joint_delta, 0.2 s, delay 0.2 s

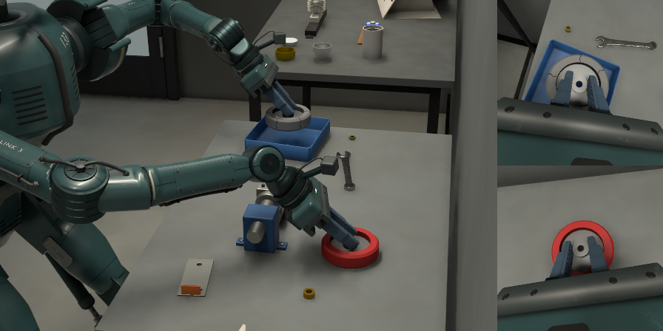R joints 75 1 -81 54 -132 48 36, 686 71 36, 64 31 -70, 43 -90 0, 25. L joints 118 102 -121 132 -127 64 53, 407 433 87, 61 16 -77, 26 -96 0, 23. Torso joints 257. Base. Camera 1096 -1073 804, -41 79 -46, 89 45 -3

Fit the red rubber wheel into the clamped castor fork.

R510504504512505513501475 L488502488500480483511477 B500500500
